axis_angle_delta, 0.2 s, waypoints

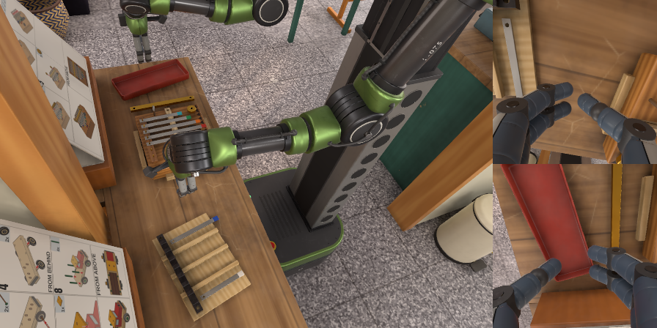R 527 -344 146, -1 0 -100, -1 100 0, 28, tips 0 -23 145, 12 22 147, -12 22 147. L 528 115 83, 0 0 -100, 14 -99 0, 5, tips 0 12 146, 12 -11 147, -12 -10 146. Base. Camera 618 556 808, -30 -51 -81, -92 36 12

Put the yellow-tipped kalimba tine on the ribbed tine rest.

right position: 0.0 0.0 -0.1; rotation: -0.02 -0.13 0.99 0.5; gripper: 2.9; thumb: 0.0 0.0 0.0; index: 0.0 0.0 0.0; middle: 0.0 0.1 0.0
left position: -0.2 -6.6 2.5; rotation: -0.59 0.06 -0.81 1.1; gripper: 0.6; thumb: 0.0 -0.1 -0.1; index: 0.0 -0.1 0.0; middle: 0.0 -0.1 0.1
base: 0.0 0.0 0.0
